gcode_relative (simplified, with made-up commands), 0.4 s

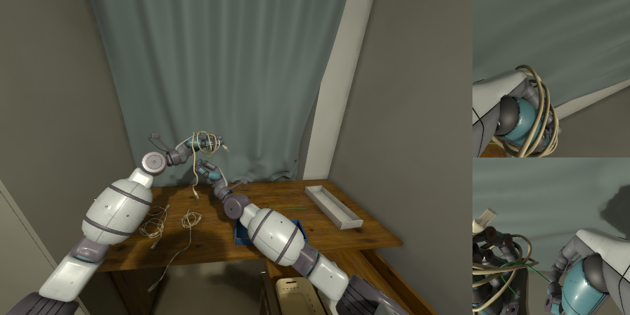R 796 172 486, 1 81 59, 98 10 -15, 0, tips 23 51 133, 29 65 135, 9 56 79. L 796 71 587, -1 -99 15, -100 1 0, 0, tips 14 -49 154, 30 -59 153, 5 -62 155. Base. Head 0 23. Camera 179 -1 770, 92 0 -39, 0 -100 0

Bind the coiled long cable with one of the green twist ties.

T1 G91 G1 X0.4 Y-15.9 Z-17.8 A-15.1 B0.1 C-0.1 S0.0
